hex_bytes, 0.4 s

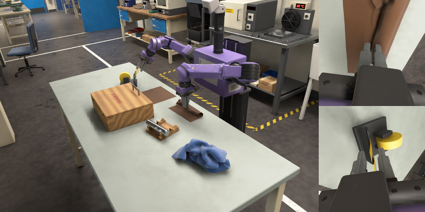R -189 636 1721, -61 79 -5, -79 -61 -7, 25. L 98 721 1298, 0 100 0, 86 0 50, 8. Base. Camera 1644, -4 48 87, 100 8 0

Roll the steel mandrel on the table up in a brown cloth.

7FA801800800800800BAE7FD778803800800800E70800800800
